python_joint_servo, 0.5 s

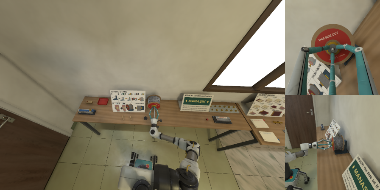R joints 42 33 -94 91 -57 -71 -62, 653 -51 896, 100 6 1, 1 0 -100, 27, tips 0 -18 199, 18 10 199, -17 10 200. Torso joints 388. Base. Camera 66 4 1905, 60 9 -79, 14 -99 0
arm.servo_j([0.732, 0.573, -1.648, 1.594, -0.992, -1.233, -1.081])
arm.gripper.move(0.027)
arm.move_thumb(0.000, -0.018, 0.199)
arm.move_index(0.018, 0.010, 0.199)
arm.move_middle(-0.017, 0.010, 0.200)
torso.move(0.388)
base.move(0.000, 0.000, 0.000)

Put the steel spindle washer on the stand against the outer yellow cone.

arm.servo_j([0.734, 0.572, -1.647, 1.591, -0.991, -1.232, -1.080])
arm.gripper.move(0.059)
arm.move_thumb(0.000, -0.035, 0.200)
arm.move_index(0.031, 0.018, 0.199)
arm.move_middle(-0.032, 0.018, 0.200)
